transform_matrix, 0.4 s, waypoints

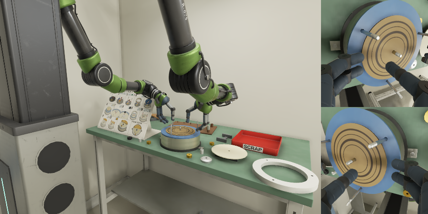R 581 -82 124, 0 44 -90, 0 -90 -44, 52, tips 0 -35 146, 12 34 147, -12 34 147. L 581 70 124, 0 -45 -89, -1 -89 45, 33, tips 0 26 145, 12 -24 146, -12 -25 146. Base. Camera -277 -501 409, 79 58 -20, 59 -81 -1
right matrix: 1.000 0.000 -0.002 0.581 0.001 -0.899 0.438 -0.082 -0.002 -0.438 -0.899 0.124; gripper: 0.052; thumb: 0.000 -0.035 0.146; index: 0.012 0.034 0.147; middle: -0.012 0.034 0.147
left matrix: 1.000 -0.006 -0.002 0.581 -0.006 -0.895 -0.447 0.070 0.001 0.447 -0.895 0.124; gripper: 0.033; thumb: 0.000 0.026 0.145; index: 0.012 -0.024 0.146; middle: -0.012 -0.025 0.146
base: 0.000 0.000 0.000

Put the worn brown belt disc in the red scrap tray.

right matrix: 1.000 0.000 -0.002 0.581 0.001 -0.899 0.438 -0.081 -0.002 -0.438 -0.899 0.116; gripper: 0.036; thumb: 0.000 -0.027 0.146; index: 0.012 0.027 0.147; middle: -0.012 0.026 0.147
left matrix: 1.000 -0.005 -0.003 0.581 -0.006 -0.895 -0.446 0.069 0.000 0.446 -0.895 0.116; index: 0.012 -0.025 0.146
